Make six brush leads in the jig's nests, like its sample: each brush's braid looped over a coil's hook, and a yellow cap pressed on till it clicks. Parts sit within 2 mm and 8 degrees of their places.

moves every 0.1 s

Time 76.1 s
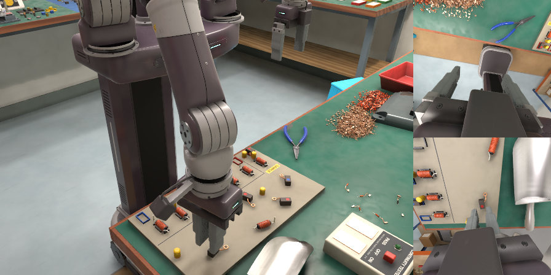C533 R500621351500600500580500440019e476513392 L554584484500600500428500431094e526468507

hold
R500499501
R500500501
R500506501
R500512501
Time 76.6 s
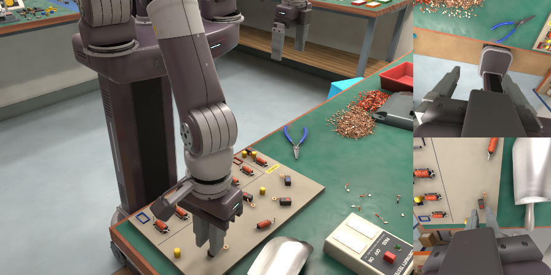C533 R500622351500600500580499440019e476513392 L554584484500600500428500431094e526468507

R500513501499500501500
R500510501
R500506501
R499503501
hold
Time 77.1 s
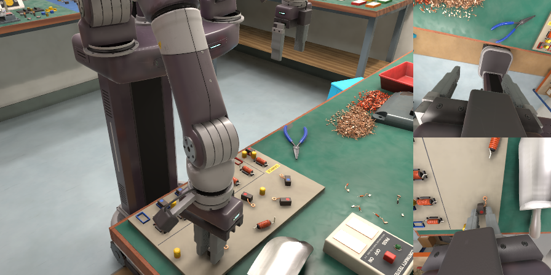C533 R500627351499600499580500440019e477517391 L554584484500600500428500431094e526468507

hold
R500499500
hold
R500499501500500499481
hold
R499499501500500500500
hold
R500497500
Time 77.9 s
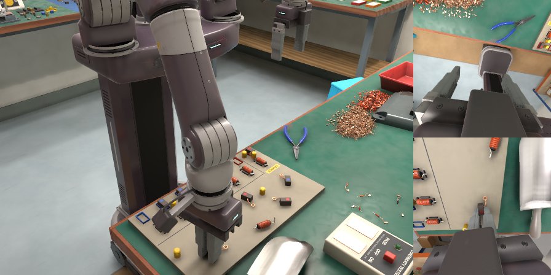C533 R500628351500600499580499440011e477517391 L554584484500600500428500431094e526468507

R500489500
R500481502500501500500
R500482510500507500500
R502488520500514500500
R503493534501525500500
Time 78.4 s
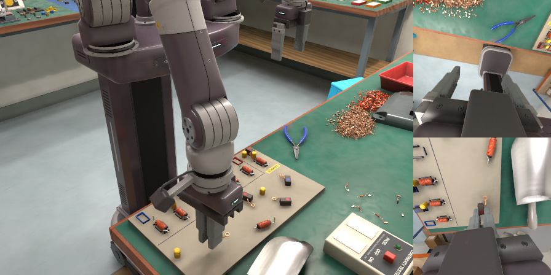C533 R500621355500600498574499432011e477510394 L554584484500600500428500431094e526468507

R504495546501535500500
R505495553501540500500
R505496555501542500500
R505498555501542499500
R504500554501542499500
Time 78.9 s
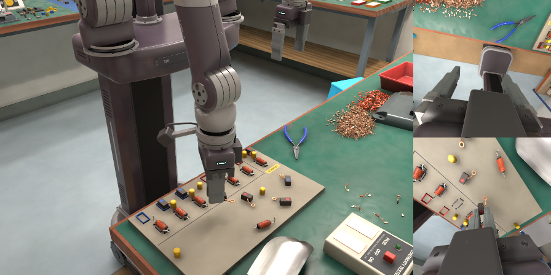C533 R503619381500600498511498401011e481500407 L554584484500600500428500431094e526468507

R504501555501542500500
R505502554501542500500
R505503552501541499500
R504504548501537499500
R502505535501528500500
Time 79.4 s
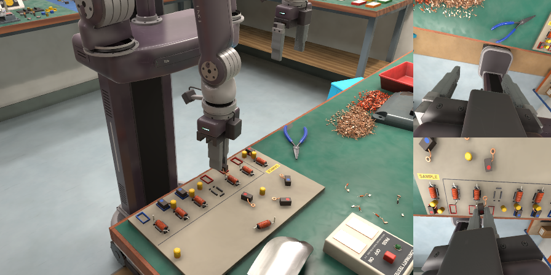C533 R505621408500600499441499419011e488497421 L554584484500600500428500431094e526468507

R501505521501518500500
R501505511501509499500
R500505506
R499503503500501500500
hold
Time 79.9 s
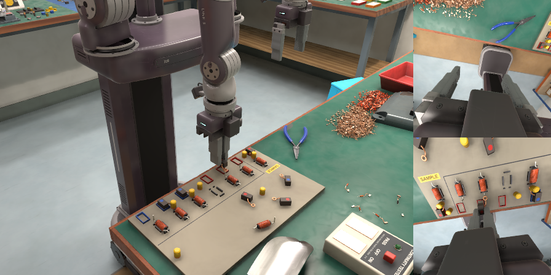C533 R506624415500600500428500431011e491499423 L554584484500600500428500431094e526468507

R500499501
hold
hold
R499501500
R499503501
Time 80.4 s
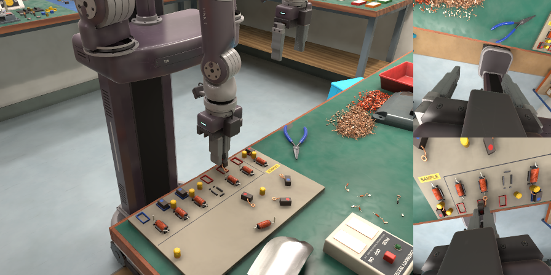C533 R506624415500600500428500431011e491499423 L554584484500600500428500431094e526468507

R499503501
R500503501
R499504500
R499505500
R499505500
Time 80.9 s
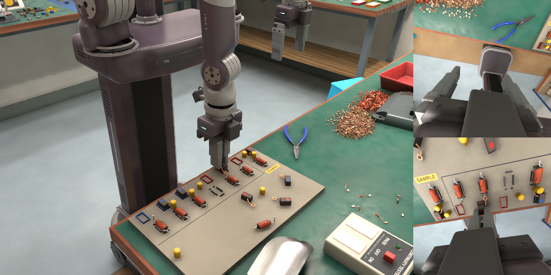C533 R506626415500600500428500431011e492501423 L554584484500600500428500431094e526468507

R499504501
R499503501
R500502500
hold
R499499500
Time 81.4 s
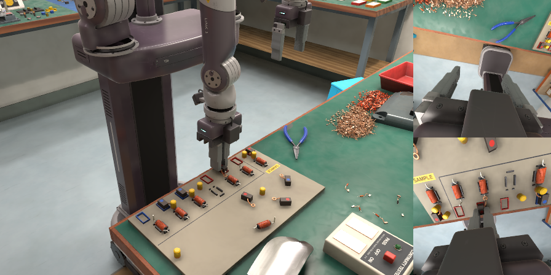C533 R506628415500600500428500431011e493502422 L554584484500600500428500431094e526468507

hold
hold
hold
R500499501
hold
R500499500500500500510
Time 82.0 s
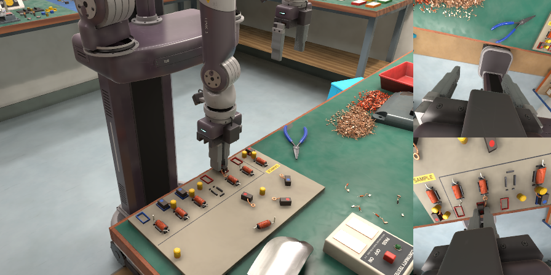C533 R506628415500600500428500431011e493502423 L554584484500600500428500431094e526468507

R500500500500500500508
hold
R499493501
R499482501
R506479497500504500500
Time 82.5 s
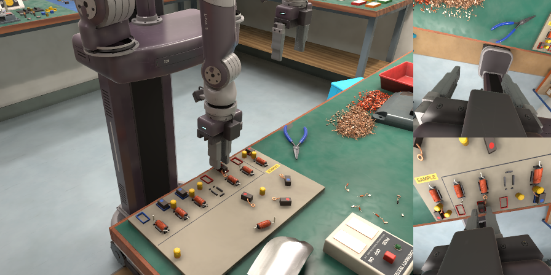C533 R506625415500600499428500431019e492499423 L554584484500600500428500431094e526468507

R518483492500512500500
R534488485500523500500
R548493479500532500500
R557496475500537499500
R559500475500538499500
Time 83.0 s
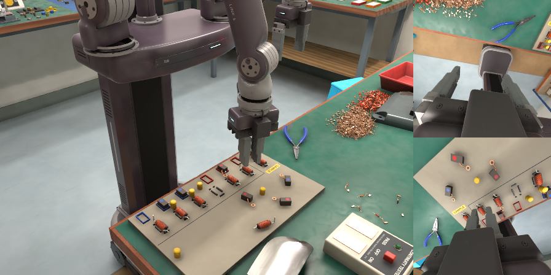C533 R526619406500600500405500469019e496501423 L554584484500600500428500431094e526468507

R551503478500534499500
R539506483499526499500
R523505490499516499500
R509502496
hold
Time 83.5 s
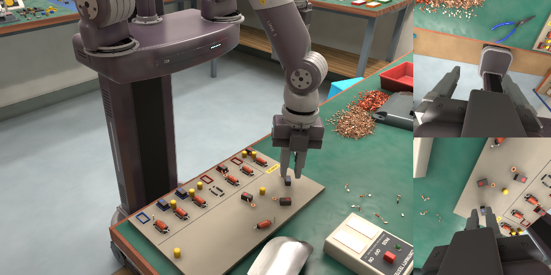C533 R544621399499600499400500509019e503511421 L554584484500600500428500431094e526468507

R498500500500500499500
hold
hold
R499503500
R499511500
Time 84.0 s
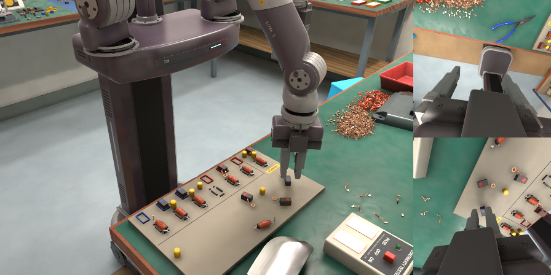C533 R543622399500600499400500509019e503511421 L554584484500600500428500431094e526468507

R499514500
R499512500
R499507500
R499504501
R499502500
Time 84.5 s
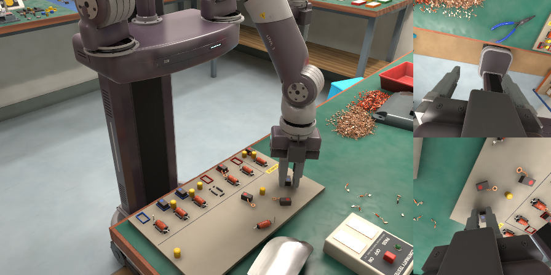C533 R543627399500600499400500509019e504516420 L554584484500600500428500431094e526468507

hold
hold
R500499501500500500481
hold
hold
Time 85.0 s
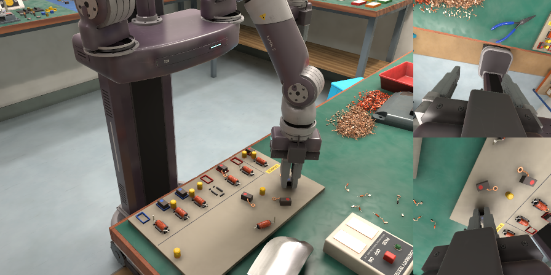C533 R543628399500600499400500509011e504516420 L554584484500600500428500431094e526468507

R499499500
hold
R499492500
R499482500
R493481499500505500500
R484487497500512500500
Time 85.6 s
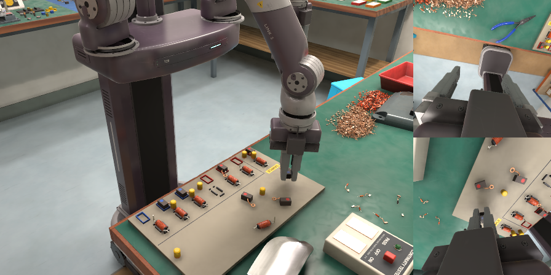C533 R542622398500600499401500514011e503512420 L554584484500600500428500431094e526468507

R471493493500524500500
R457494488500535500500
R447495486500543500500
R443496486501546500500
R443497485501547501500
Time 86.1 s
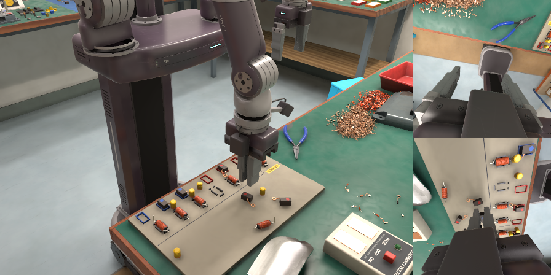C533 R517620391501600500434501575011e491503415 L554584484500600500428500431094e526468507

R443498485500547501500
R442499485500547501500
R442500485500547501500
R442501485500547501500
R442502485500548501500
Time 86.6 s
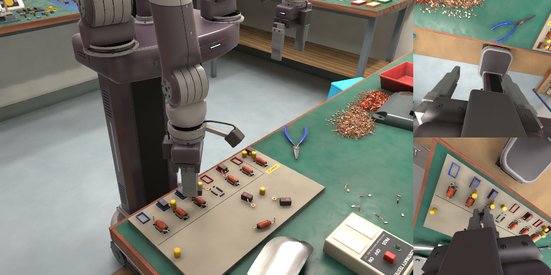C533 R487620383501600500514500599011e474498405 L554584484500600500428500431094e526468507

R444502486500546501500
R447503486500544501500
R458504489499535501500
R473504493499525501500
R485504496500514501500
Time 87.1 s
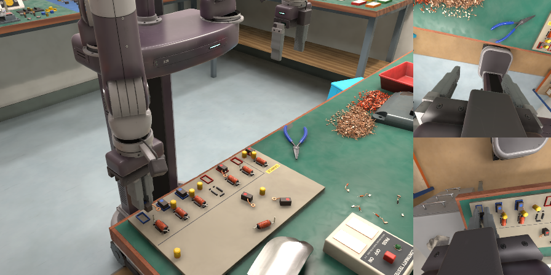C533 R466622376501600500571500571011e459498399 L554584484500600500428500431094e526468507

R492504498
R496503499
R498502500499500500500
hold
hold
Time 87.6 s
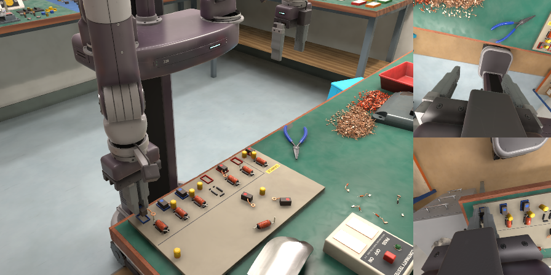C533 R464624376500600499572500569011e458500397 L554584484500600500428500431094e526468507

hold
R500500501
R500502501
R499503501
R499502501
R500503501
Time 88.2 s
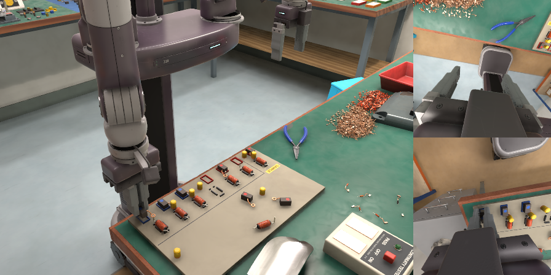C533 R464625376500600500572500569011e458501396 L554584484500600500428500431094e526468507

R500504501
R500504501
R500504501
R500504501
R499503500
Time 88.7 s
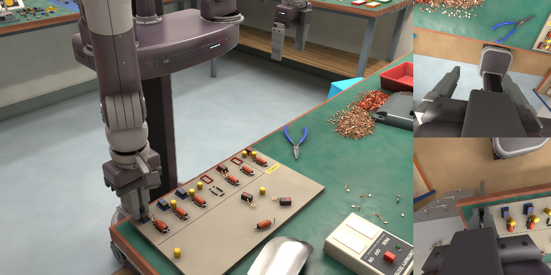C533 R464628376500600500572500569011e458503395 L554584484500600500428500431094e526468507

R500501500500500500500
hold
hold
R500500500500500500510
R500500500500500500508
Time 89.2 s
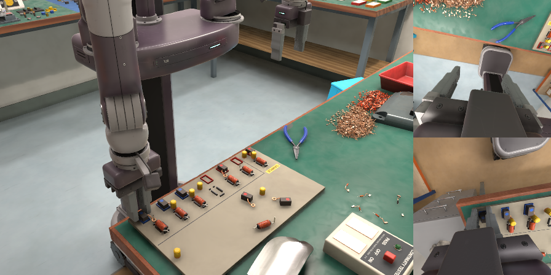C533 R464628376500600500572500569021e458504395 L554584484500600500428500431094e526468507

hold
R499499501
R499496502
R499487502
R501479499
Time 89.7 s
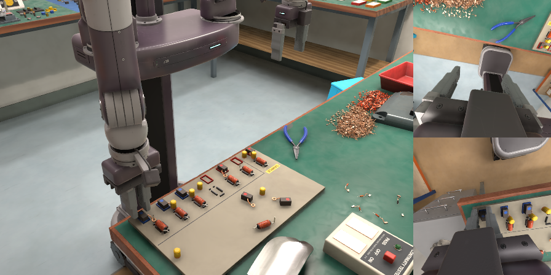C533 R464625376500600500572500569019e458502396 L554584484500600500428500431094e526468507

R507480492500497500500
R514485484500494500500
R521490474500492500500
R526494466500490500500
R529498463500488500500
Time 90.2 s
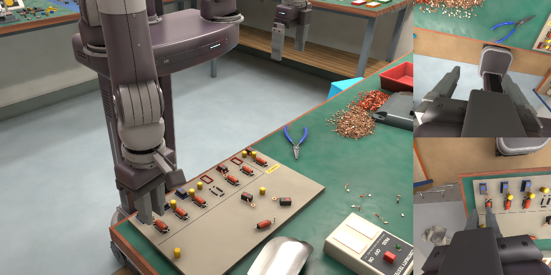C533 R475619363499600500562500578019e462500396 L554584484500600500428500431094e526468507

R528502465499488499500
R523504473499491499500
R516505481499494500500
R508503491
R502500497499499499500
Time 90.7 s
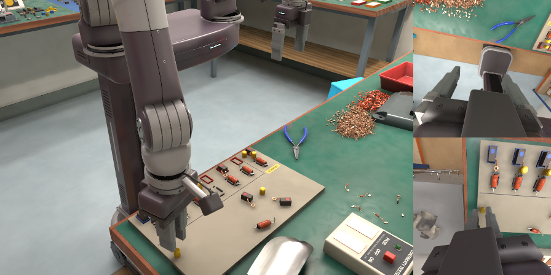C533 R484621352499600500552501585019e467508392 L554584484500600500428500431094e526468507

hold
hold
R500505501500500500500
R500510501
R500511501
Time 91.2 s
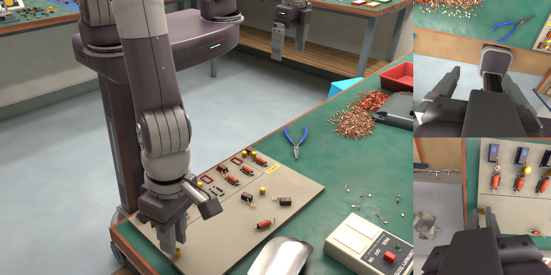C533 R484624352500600500552500586019e467510391 L554584484500600500428500431094e526468507

R500509501
R499506501
R499503501
hold
hold
hold
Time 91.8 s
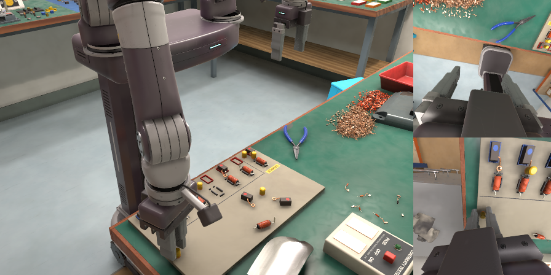C533 R484626352500600500552500586019e467512390 L554584484500600500428500431094e526468507

R500499501500500500488
hold
hold
hold
R500493500
R500483500500500500504
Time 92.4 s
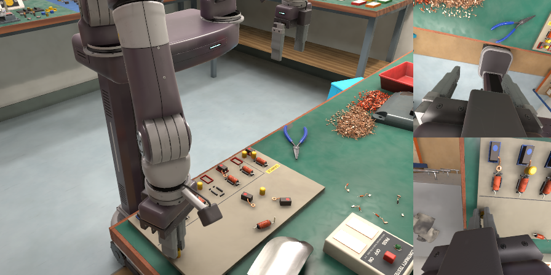C533 R484626352500600500552500586011e467512390 L554584484500600500428500431094e526468507

R496479507
R490483518
R483490529
R476496540
R476500540
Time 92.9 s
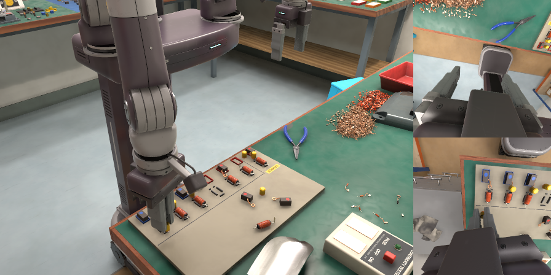C533 R477619363500600499552501586011e463501396 L554584484500600500428500431094e526468507

R480504533
R487506522
R493506512
R497503505
hold
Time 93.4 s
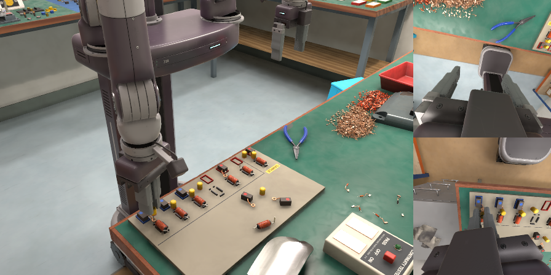C533 R471622373500600500552500586011e461500398 L554584484500600500428500431094e526468507

hold
hold
R499500501
R499502501
R499502501
R500502501
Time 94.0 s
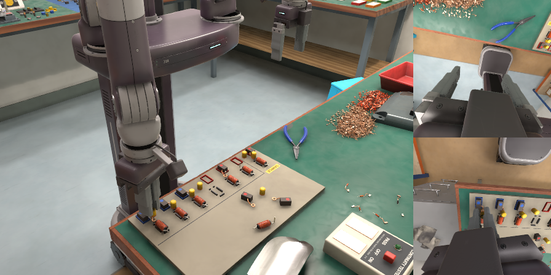C533 R471623373500600500552500586011e461500398 L554584484500600500428500431094e526468507

R500502501
R500502501
R499501501
R499502501
R500502501
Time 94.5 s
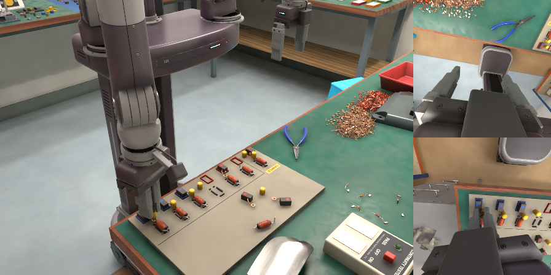C533 R471624373500600500552500586011e461502397 L554584484500600500428500431094e526468507

R500503501
R500502501
hold
hold
R499499501500500500510
R499499501500500500508
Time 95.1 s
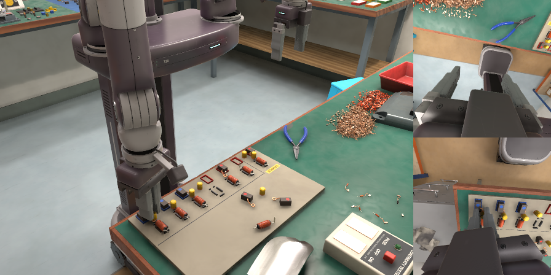C533 R471625373500600500552500586019e462502396 L554584484500600500428500431094e526468507

hold
R500499500
hold
R500495501
R501491502
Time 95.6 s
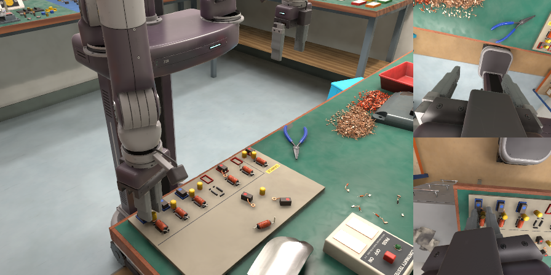C533 R471625373500600500552500586019e462502397 L554584484500600500428500431094e526468507

R505492506
R508497509
R506502507
R502503503
R500502501
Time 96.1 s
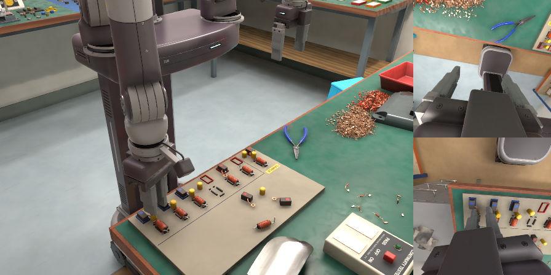C533 R473624376500600500552500586019e464501398 L554584484500600500428500431094e526468507

hold
hold
R499502501
R499505501
R499507501
